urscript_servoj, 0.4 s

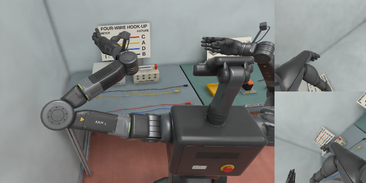R joints 75 43 -23 128 -101 65 -49, 363 -59 553, 0 100 7, 97 2 -24, 96, tips 15 -12 123, 21 106 124, 4 106 125, -13 107 122, -28 104 102. L joints 28 113 17 139 -139 86 -12, 353 400 604, 99 -2 11, -1 -99 -10, 96, tips 15 12 123, 21 -106 124, 4 -106 125, -13 -107 122, -28 -104 102. Torso joints 357. Base. Camera -399 250 892, 76 3 -65, 3 -100 -2
servoj([1.3166, 0.7427, -0.3959, 2.2293, -1.7714, 1.1409, -0.8614]) # right
rq_move(0) # right
set_thumb([0.015, -0.012, 0.123]) # right
set_index([0.021, 0.106, 0.124]) # right
set_middle([0.004, 0.106, 0.125]) # right
set_ring([-0.013, 0.107, 0.122]) # right
set_little([-0.028, 0.104, 0.102]) # right
servoj([0.4917, 1.9709, 0.2970, 2.4189, -2.4232, 1.5024, -0.2056]) # left
rq_move(0) # left
set_thumb([0.015, 0.012, 0.123]) # left
set_index([0.021, -0.106, 0.124]) # left
set_middle([0.004, -0.106, 0.125]) # left
set_ring([-0.013, -0.107, 0.122]) # left
set_little([-0.028, -0.104, 0.102]) # left
set_torso([0.357])
set_base([0.000, 0.000, 0.0000])

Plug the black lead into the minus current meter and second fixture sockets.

servoj([1.3145, 0.7468, -0.3912, 2.2317, -1.7676, 1.1400, -0.8622]) # right
servoj([0.4913, 1.9753, 0.3016, 2.4211, -2.4191, 1.5039, -0.2036]) # left
set_base([0.053, 0.101, 0.0750])
